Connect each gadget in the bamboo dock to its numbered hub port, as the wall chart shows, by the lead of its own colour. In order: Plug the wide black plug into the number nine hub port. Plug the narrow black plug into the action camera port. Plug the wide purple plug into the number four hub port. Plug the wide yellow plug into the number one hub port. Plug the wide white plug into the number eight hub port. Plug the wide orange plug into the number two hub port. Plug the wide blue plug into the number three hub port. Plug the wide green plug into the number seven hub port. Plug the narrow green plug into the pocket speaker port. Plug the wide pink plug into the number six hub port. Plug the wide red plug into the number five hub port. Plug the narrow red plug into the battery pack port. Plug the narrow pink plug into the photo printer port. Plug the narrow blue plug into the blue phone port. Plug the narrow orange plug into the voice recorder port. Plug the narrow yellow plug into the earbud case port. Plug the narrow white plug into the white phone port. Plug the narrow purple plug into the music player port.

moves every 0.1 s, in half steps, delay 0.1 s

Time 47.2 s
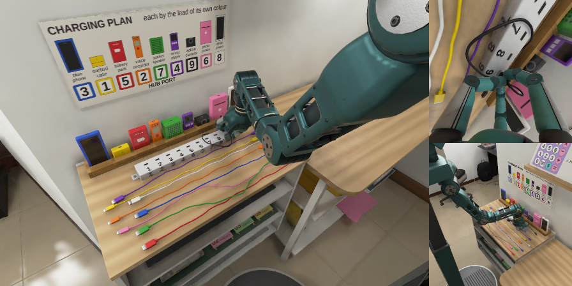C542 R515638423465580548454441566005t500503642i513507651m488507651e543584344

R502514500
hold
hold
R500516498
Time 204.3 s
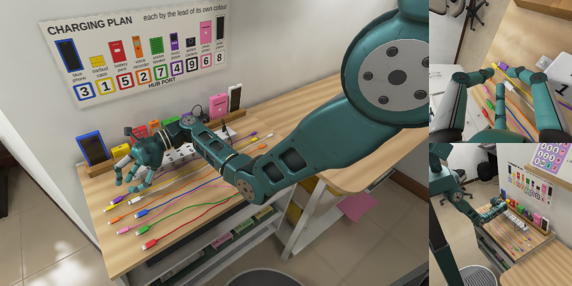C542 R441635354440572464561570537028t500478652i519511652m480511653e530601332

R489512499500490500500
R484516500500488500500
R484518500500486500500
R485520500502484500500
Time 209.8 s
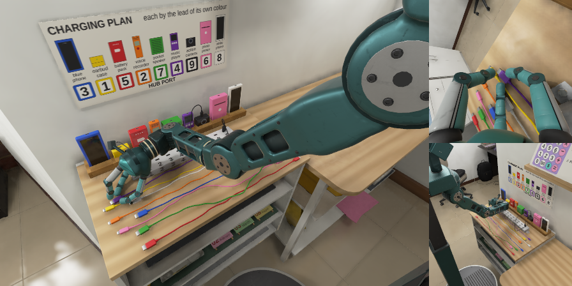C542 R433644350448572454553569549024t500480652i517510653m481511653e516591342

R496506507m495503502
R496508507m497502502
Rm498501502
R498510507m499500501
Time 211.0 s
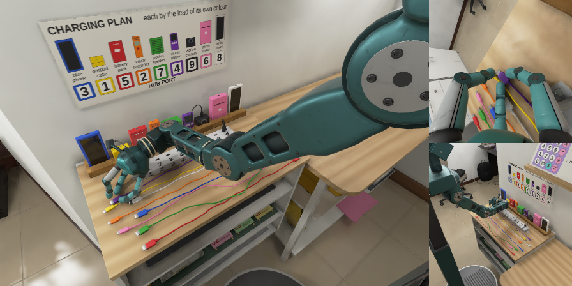C542 R433643351450575457558566549024t500480652i517510653m482510654e516592341

R500502492513516484500
R499506496510512489500
R495504503505506495500
R492502508
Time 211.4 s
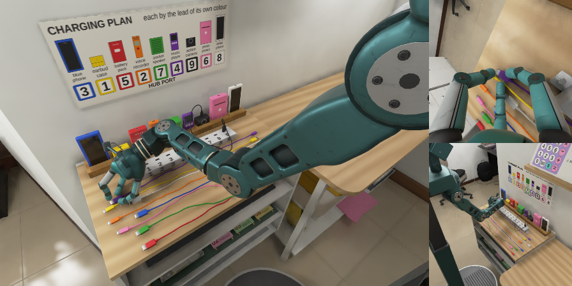C542 R433644349455583469569555547023t500480652i517510653m483510653e520597333

R490502509499498502500
R490502509496492507500
R492504508493488512500
R494504508487488516500
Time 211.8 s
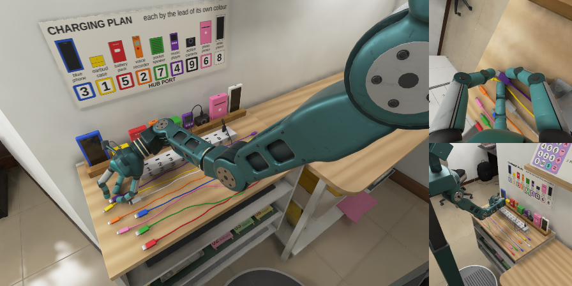C542 R431644351453581465565558549023t500480652i517510653m483510653e518595336

R496504507487486516500
R497506505489488513500
R498504500494492508500
hold
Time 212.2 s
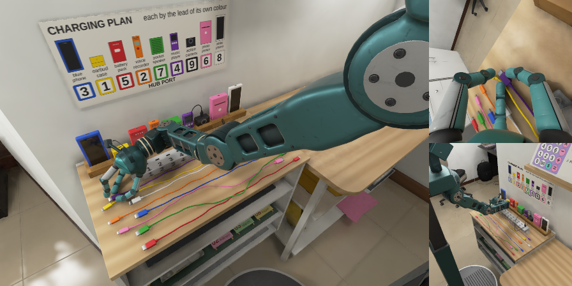C542 R430644352449573454554569548023t500480652i517510653m483510652e512587344

R498504500500500502500
hold
R498502500500500500500m499501500
hold
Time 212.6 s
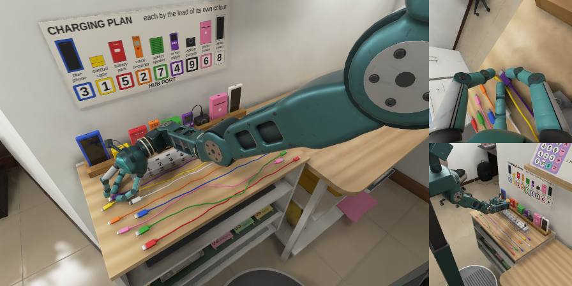C542 R430644352448572453553570548023t500480652i517510653m483510652e511586346

hold
hold
R500498500500502500500m499500501
R500492502500504500500
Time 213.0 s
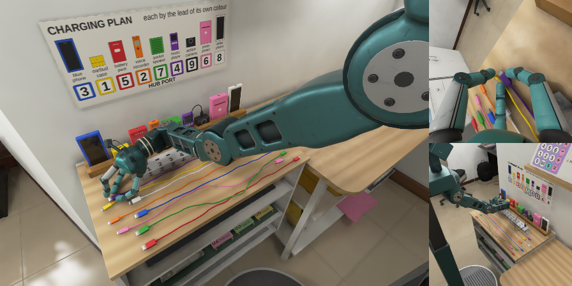C542 R430644352449572453553570548023t500480652i517510653m483510652e511585346

R499494504500506500500
R500498506500508500500m501500500
R498500507500508500500
R496504509500508500500
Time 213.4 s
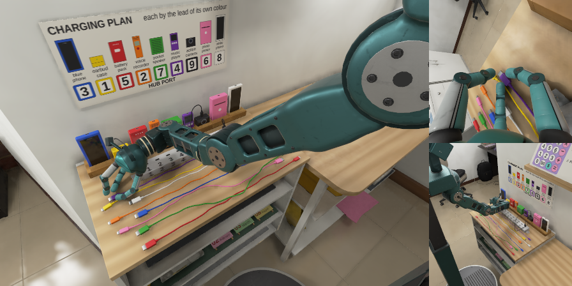C542 R430643353446572456556570545024t500480652i517510653m482510653e514589344

R496506507500508500500
R496506507500506502500
R497506505
R499506502
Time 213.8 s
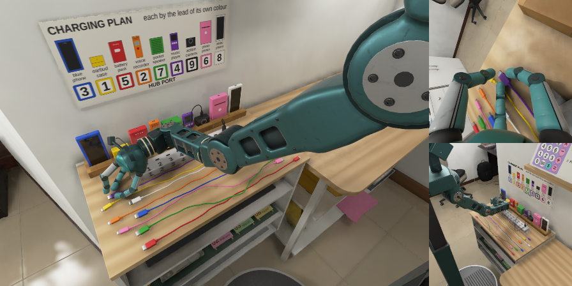C542 R429644355444571458557570543022t500480652i517510653m484509652e514589344

hold
hold
hold
R502502500500502500500t500502500i497499500m502499500
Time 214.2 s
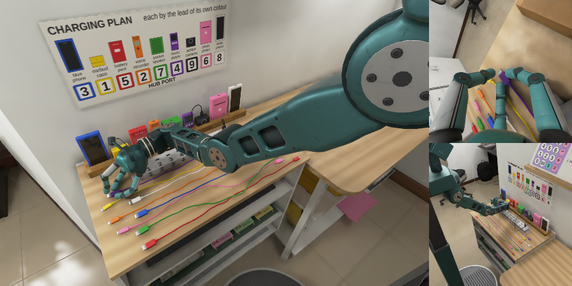C542 R429644355444572458557570543022t500480652i517510653m483510652e514589344

R502502501500504500500t500504500i496498500m504498500
R504502501500504498500t500504500
R504502501500504498500t500501500i498499499m501499499
Rt500502499i495497497m505497497
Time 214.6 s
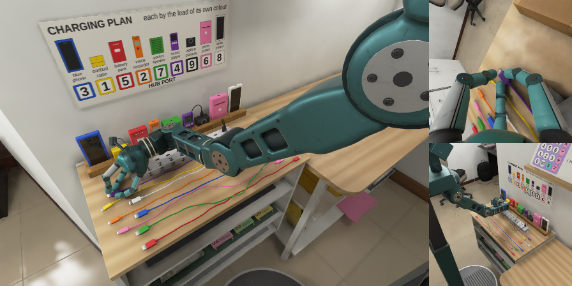C542 R429645355443572460559570541017t500484652i514508653m485509653e515590343

Rt500504497i492495495m508496495
hold
hold
Rm507496497
hold
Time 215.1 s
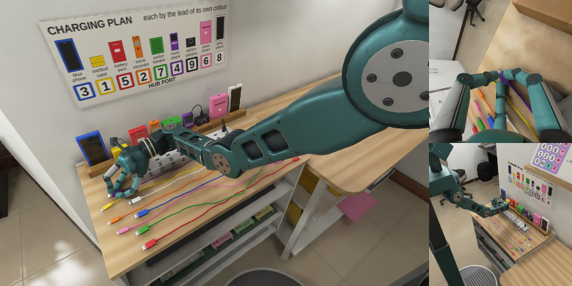C542 R430645355443572460559570541013t500488649i513508652m486508652e516591342

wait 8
R500482500502500501500
R500460502503500503500
R504440501506498507500
R511424501511498512500
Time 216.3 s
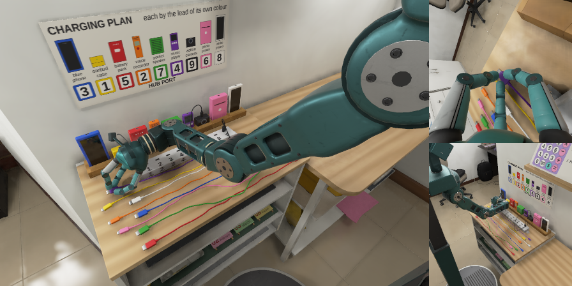C542 R430639355442572461558570542013t500488649i513508652m486508652e518593340

R524408506519498518500
R540402510527500524500
R560428518535500530500
R576470524542500535500
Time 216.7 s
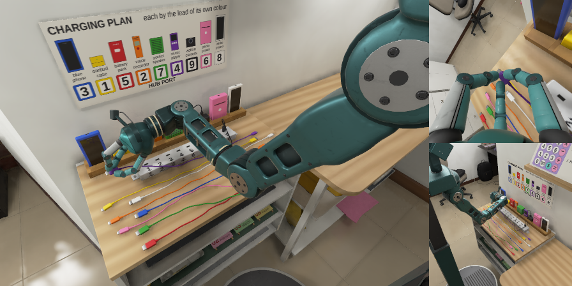C542 R438618358430567476545568557013t500488649i513508652m486508652e529601333

R575522528542498535500
R565562529537498532500
R543578522529498526500
R522574515521498517500
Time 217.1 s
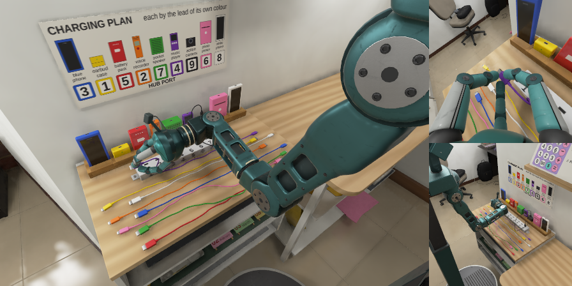C542 R451626364417555491531560574013t500488649i513508652m486508652e539605327

R508558508513500511500
R501540506508500506500
R499524504504500501500
R496514507
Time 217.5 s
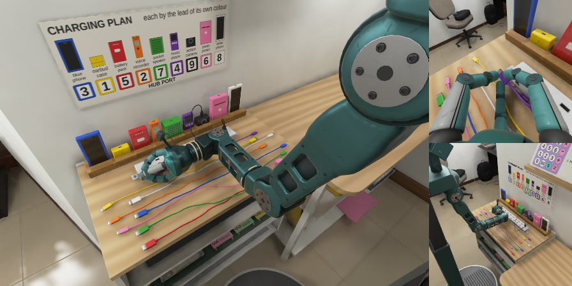C542 R452637366413548495526555580013t500488649i513508652m486508652e540605327

R496510507
R496506507
R496506507
R495508505
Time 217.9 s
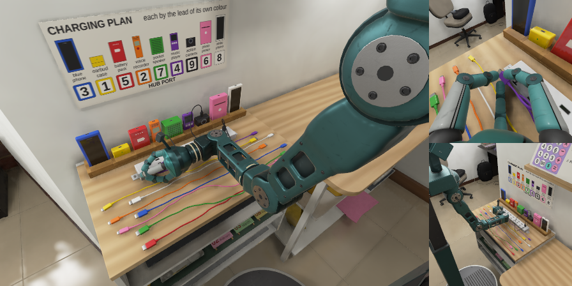C542 R451639367413549496526554580013t500488649i513508652m486508652e539604328

R497506505
R497506505
hold
hold
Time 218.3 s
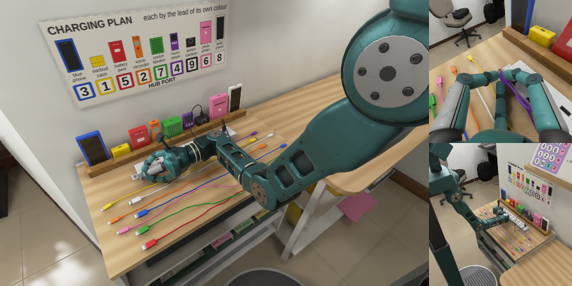C542 R451640367413548495526554580012t500488649i513507651m486508652e538604330

hold
Rt500499501i495497498m506496497
R497506505t500498501i496498498m505497497
R495506505t500498501i497498499m504498498
R495506505t500498501i498499499m503498499
R495508505t500498501
R497506505t500498501i498499500m503498499
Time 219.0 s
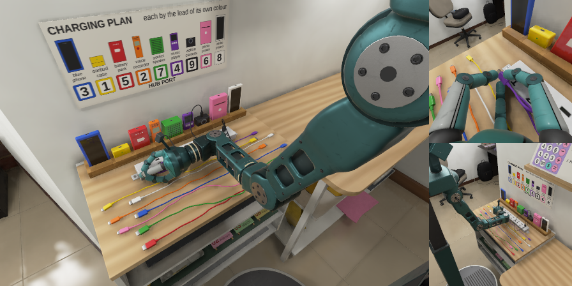C542 R451640368413549496526554580015t500486651i513508651m485509652e538604330

Rm503498499
hold
hold
hold
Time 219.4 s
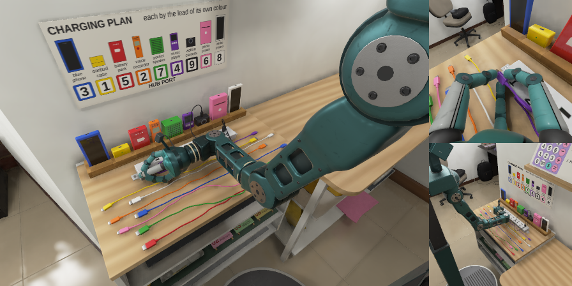C542 R451640368413549496526554580016t500484651i514508652m485509652e538603331

Rt500504498i493496496m507496496
Rt500512494i482490489m518490489
Rt500521488i472484479m528484479
Rt500520488i469482476m531482476
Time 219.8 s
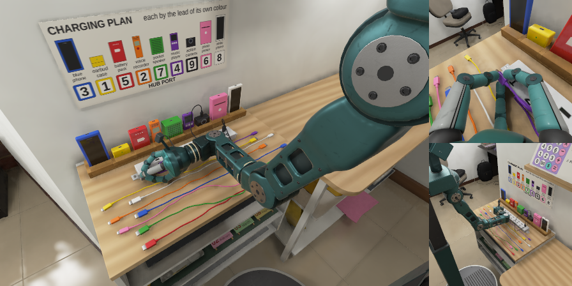C542 R450641368413549496527554580010t500492648i513507651m486508651e538603331

Rt500512492i469482476m531482476
hold
Rt500509494
hold
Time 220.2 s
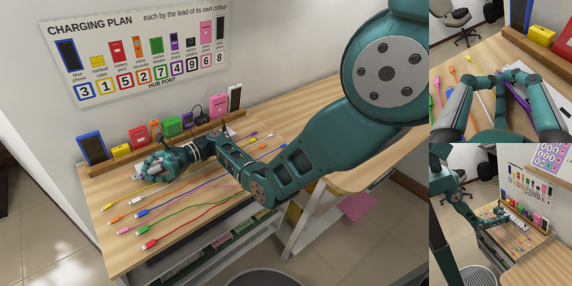C542 R451640368413549495526554580005t500498644i512507651m487508651e538603331

hold
R500500500
R501496498
R503494495
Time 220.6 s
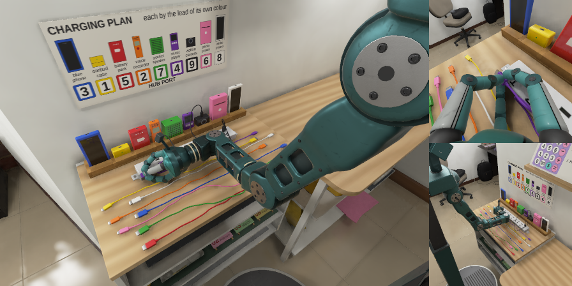C542 R451640368413549496526554580004t500498644i512507651m487508651e538603331

R504492493i469482475
R504492493
R503494495
R501496498
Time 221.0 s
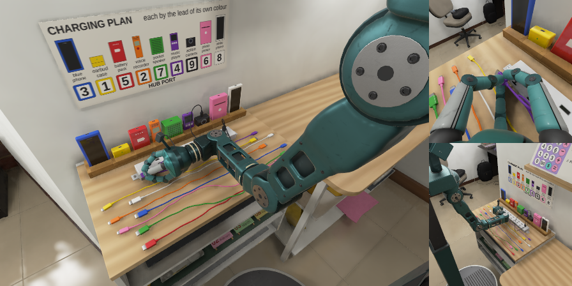C542 R451639367413549496527554580004t500498644i512507651m487508651e539604329

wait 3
Rt500508495
hold
hold
R500498500
R500486500e500488500
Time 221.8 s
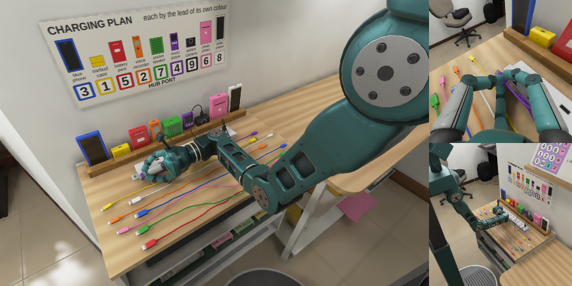C542 R452638367413549496526554580004t500498644i512507651m487508651e539604328

R500470500e500470500
R500458500e500458500
R500454500e500458500
R500458500e500460500
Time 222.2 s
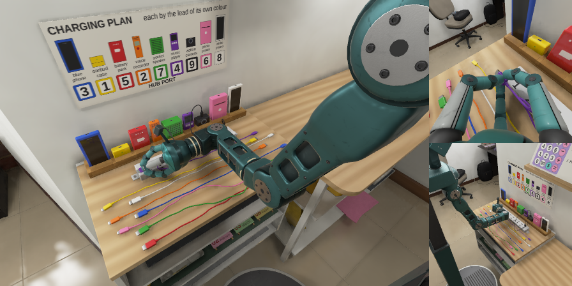C542 R452631367413549496526554580004t500498644i512507651m487508651e539599328

R500470500i469483475e500462500
R500486500e500478500
hold
hold
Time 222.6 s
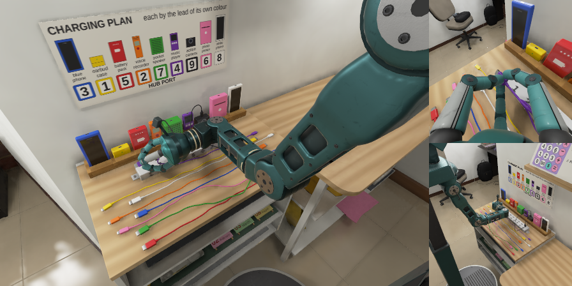C542 R452626367413549496526554580004t500498644i512507651m487508651e539592328

R500500500
hold
R502498500
R503488497507496496500i469483475m531483476
R509478496515494492500i469483475m531483476
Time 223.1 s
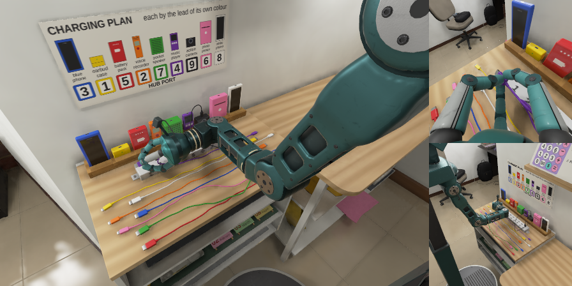C542 R452626367413549496526554580004t500498644i512507651m487508651e539592328

R516470498522490490500i469483475m531483476
R526468504530488488500i469483475m531483476
R534470512539488484500i469483475m531483476
R541476516545488480500i469483475m531483476
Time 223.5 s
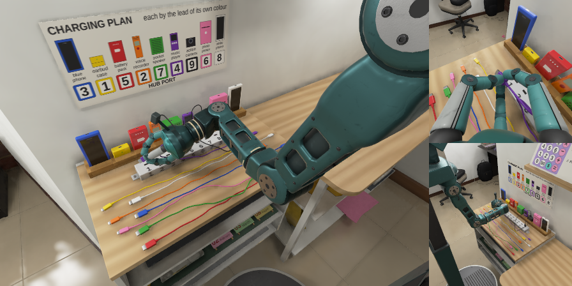C542 R456619367418557500524535591004t500498644i512507651m487508651e541593326

R545484522548488479500i469483475m531483476
R546490525550490479500i469483475m531483476
R544498528548492477500i469483475m531483476
R540506529547492475500i469483475m531483476
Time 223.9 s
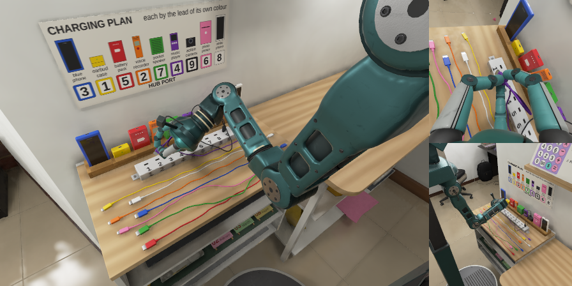C542 R466617373427566517519496598004t500498644i512507651m487508651e542593324

R535512530547490474500i469483475m531483476
R531516531544488472500i469483475m531483476
R527522532544486470500i469483475m531483476
R521526532542484469500i469483475m531483476
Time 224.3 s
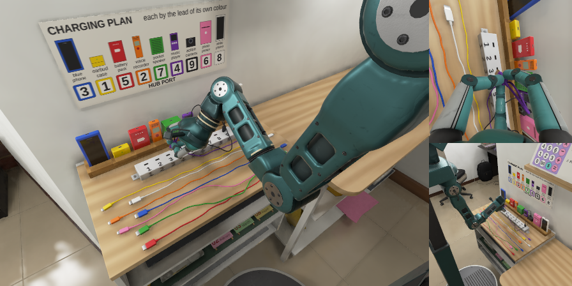C542 R475620380439571535506460591004t500498644i512507651m487508651e543594322

R512530532537482466500i469483475m531483476
R504532532532480463500t500509494m531482476
R496532532527480462500
R489530532520480466500
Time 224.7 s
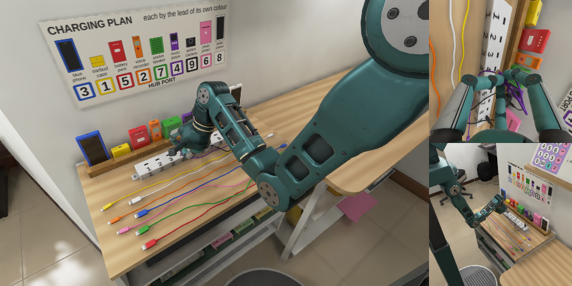C542 R477627387451574546480439577004t500498644i512507651m487508651e540593323

R485524531513484472500
R484520527509490477500
R486514518504494484500
R490508511502496491500
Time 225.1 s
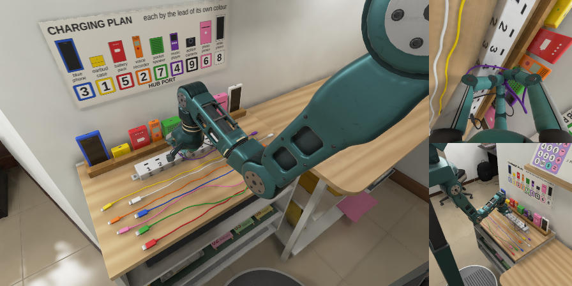C542 R474632394462579549459438567004t500498644i512507651m487508651e532590329

R497504505
hold
hold
hold
hold
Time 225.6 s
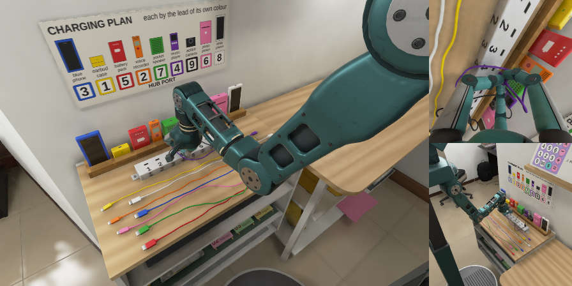C542 R474633394463579549457439567004t500498644i512507651m487508651e531589330

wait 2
R500504500500502498500
R500508500
R500510502
R500510500
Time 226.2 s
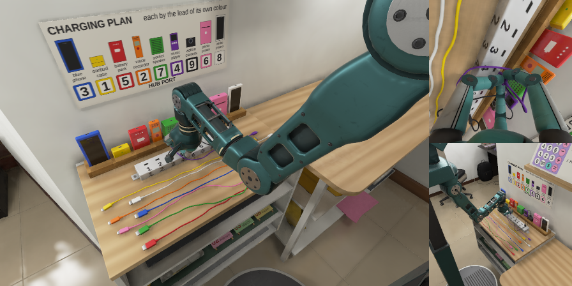C542 R474634395464579549458439567004t500498644i512507651m487508651e530589330

R500508500
R500506500
R500506500
R500506500
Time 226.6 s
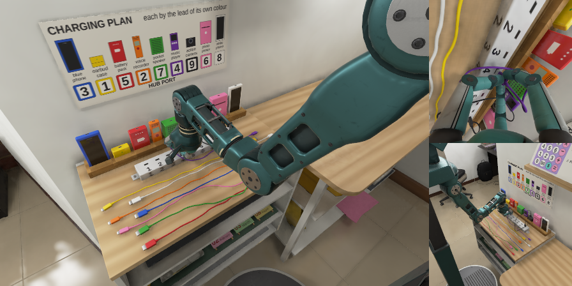C542 R474636395464579549458439567004t500498644i512507651m487508651e531589330

R500506500
R500506500t500508495i469482475
hold
hold
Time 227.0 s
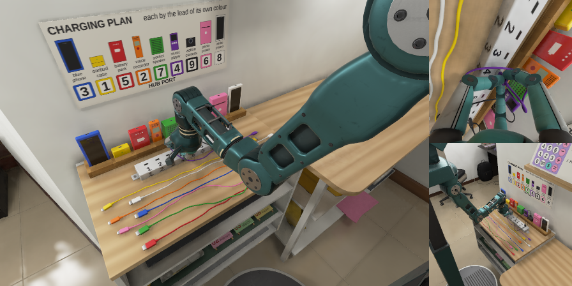C542 R473636395464579549458439567004t500499644i512507651m487508651e531589330

R502510500
R501516498
R501518498
R501518498
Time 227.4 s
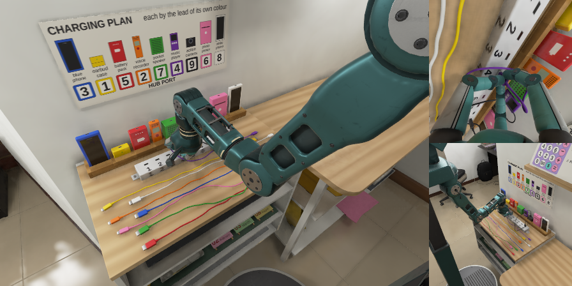C542 R474637395463579549458439567003t500500643i512507651m487508651e531590330

R501518498
R501518498
hold
hold
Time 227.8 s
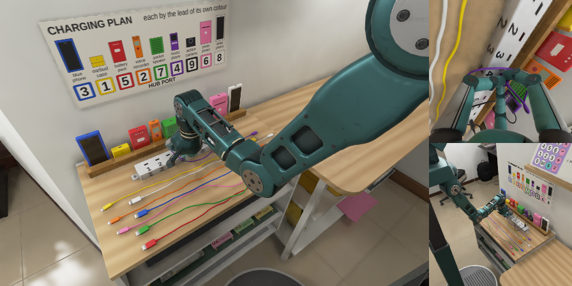C542 R474638394463578550458438566004t500502642i512507651m487508651e531590329

hold
R502514500
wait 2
R501514498
R501514496
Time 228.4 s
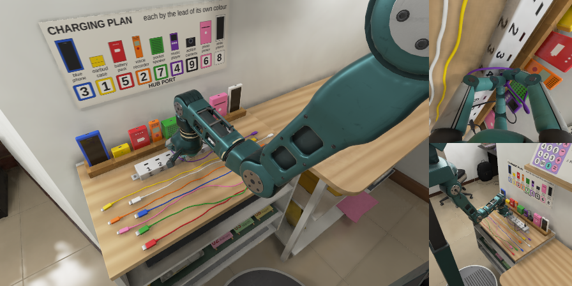C542 R474638394463578550458438566004t500502642i512507651m487508651e531590329

R499514496
hold
Rt500505497
hold
hold
